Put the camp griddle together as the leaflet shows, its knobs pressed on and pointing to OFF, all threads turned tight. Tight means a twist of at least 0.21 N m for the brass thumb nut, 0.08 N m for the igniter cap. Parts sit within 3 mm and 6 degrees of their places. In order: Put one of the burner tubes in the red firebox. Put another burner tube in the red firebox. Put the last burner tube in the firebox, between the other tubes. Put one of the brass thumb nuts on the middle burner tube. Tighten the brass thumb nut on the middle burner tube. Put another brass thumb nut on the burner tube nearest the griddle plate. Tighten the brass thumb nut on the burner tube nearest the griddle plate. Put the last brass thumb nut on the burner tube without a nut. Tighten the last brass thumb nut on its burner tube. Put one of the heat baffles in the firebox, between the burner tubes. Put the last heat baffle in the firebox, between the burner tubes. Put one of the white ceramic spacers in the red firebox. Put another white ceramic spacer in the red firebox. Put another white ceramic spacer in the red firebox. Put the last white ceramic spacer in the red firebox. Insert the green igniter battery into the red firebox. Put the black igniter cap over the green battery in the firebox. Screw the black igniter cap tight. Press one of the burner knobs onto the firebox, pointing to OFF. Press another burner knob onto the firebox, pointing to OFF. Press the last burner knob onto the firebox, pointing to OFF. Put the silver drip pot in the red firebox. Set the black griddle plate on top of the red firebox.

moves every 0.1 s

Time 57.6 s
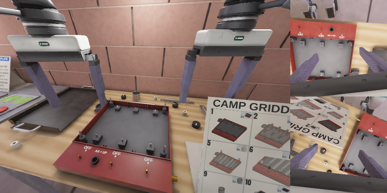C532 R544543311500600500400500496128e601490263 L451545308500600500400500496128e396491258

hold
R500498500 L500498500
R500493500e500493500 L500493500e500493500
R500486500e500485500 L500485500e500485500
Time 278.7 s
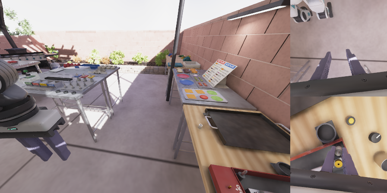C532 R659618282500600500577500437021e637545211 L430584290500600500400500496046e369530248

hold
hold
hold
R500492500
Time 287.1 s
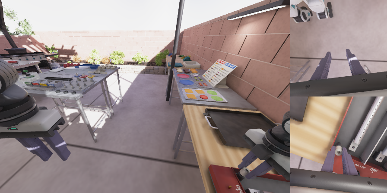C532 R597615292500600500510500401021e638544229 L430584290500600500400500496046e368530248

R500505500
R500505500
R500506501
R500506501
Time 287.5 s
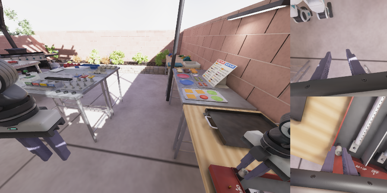C532 R597617292500600500510500401021e637544229 L430584290500600500400500496046e368530248

R500503500
hold
hold
R500500500
hold
hold
hold
R500500500500500500514
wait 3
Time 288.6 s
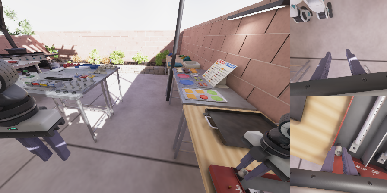C532 R597617292500600500510500400031e637544229 L430584290500600500400500496046e368530248

hold
hold
R500497500
R500486500
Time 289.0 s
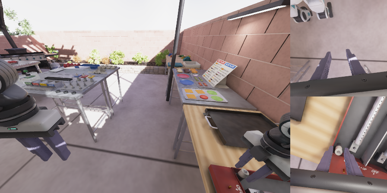C532 R597616292500600500510500401035e637544229 L430584290500600500400500496046e368530248

R502479499500498500508
R506482497500494500500
R514489495500488500500
R526494490500478500500
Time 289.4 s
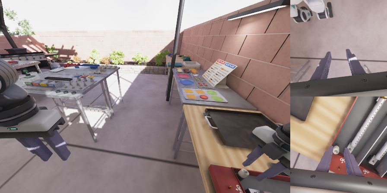C532 R601609290500600500524500403040e638544226 L430584290500600500400500496046e368530248

R537497486500469500500
R543499483500464500500
R545499483500462500500e497501468
R546499483500461500500e495502472
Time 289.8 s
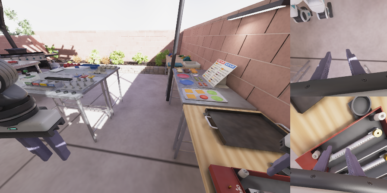C532 R620608283499600500571501429043e636543211 L430583290500600500400500496046e368530248

R546499482500460499500e493502476
R546499482500460499500e494501479
R545499483500461499500e495501485
R544499484500462499500e496501488
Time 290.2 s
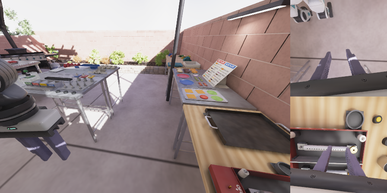C532 R640608276499600500598501480043e634544201 L430583290500600500400500496046e368530248

R540499485500465499500e497500492
R531500488500473499500e498500494
R520500492500482499500e499500498
R509500497500491500500
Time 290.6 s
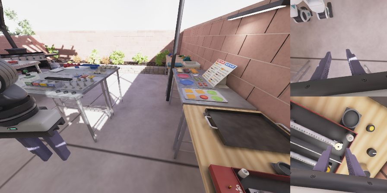C532 R652608271500600500599500516043e633544198 L430584290500600500400500496046e368530248

R502500499
R500500500
hold
B499500498
B495500491
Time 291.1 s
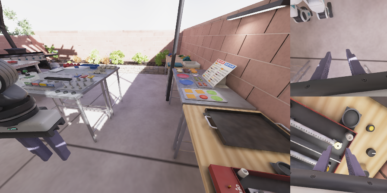C532 R652608271500600500599500517043e633544199 L430584290500600500400500496046e368530248

B488500478
R500500498 B480501463
R501500497 L501499499 B473501451
B468502441
